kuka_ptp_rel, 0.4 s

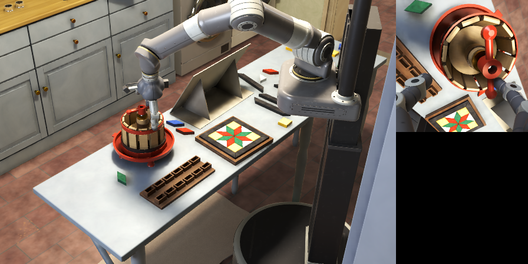R joints -51 53 -49 97 25 57 38, 630 130 989, 5 -12 -99, 41 -90 14, 106, tips 0 -64 176, 30 125 157, 0 65 178, -30 122 159. Torso joints 876. Base. Camera 154 1807 2147, 14 -80 -58, -98 -18 1

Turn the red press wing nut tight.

PTP_REL {A1 -3.29, A2 0.00, A3 1.49, A4 -1.12, A5 -1.05, A6 -0.62, A7 0.07}
GRIP(102.1)
SET_middle({middle_x 0.0, middle_y -1.9, middle_z 0.8})
